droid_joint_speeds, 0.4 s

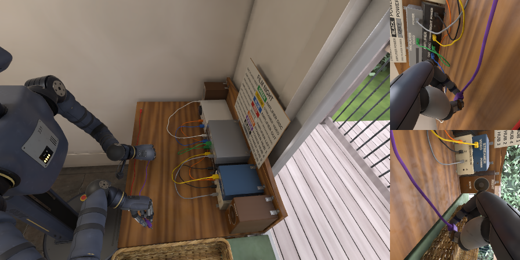R joints 81 44 -110 136 17 -99 61, 446 -201 96, 27 -57 -78, 92 40 2, 0, tips 9 36 124, 16 58 126, 7 45 62, -10 43 56, -22 42 51. L joints 14 15 -50 121 -32 -105 14, 441 144 37, 14 62 -77, -98 18 -3, 1, tips 14 -35 124, 16 -57 126, 7 -45 63, -10 -42 56, -22 -42 51. Torso joints 679. Base. Camera 531 -439 870, 14 66 -74, 99 -12 9

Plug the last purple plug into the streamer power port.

[0.57, 0.31, 0.28, 0.12, 0.58, 0.57, -0.68, 1.00, 0.000, 0.000, 0.000, 0.000, 0.000, 0.000, 0.000, 0.000, 0.000, 0.000, 0.000, 0.000, 0.000, 0.000, 0.000, 0.31, 0.10, 0.15, 0.30, 0.60, 0.07, -0.53, 1.00, 0.000, 0.005, 0.001, 0.000, -0.004, 0.001, 0.000, 0.000, 0.000, 0.001, -0.004, -0.001, 0.000, 0.000, 0.000, 0.001, 0.000, 0.000, 0.000]
